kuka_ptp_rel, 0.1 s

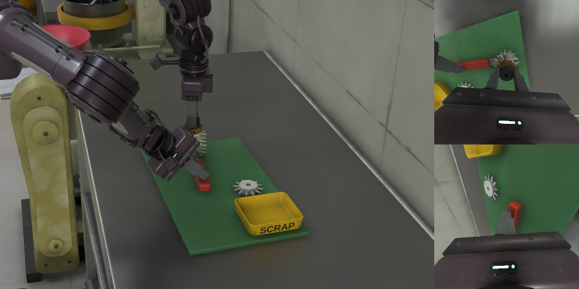R joints 75 52 -123 114 2 -49 11, 502 -150 47, 72 13 -69, -68 -11 -73, 0. L joints 94 5 -111 74 -71 10 142, 513 -1 109, 0 0 -100, 29 96 0, 30. Torso joints 746. Base. Camera 154 -1512 872, 24 85 -47, 97 -25 3

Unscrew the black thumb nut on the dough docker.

L: GRIP(0.0)
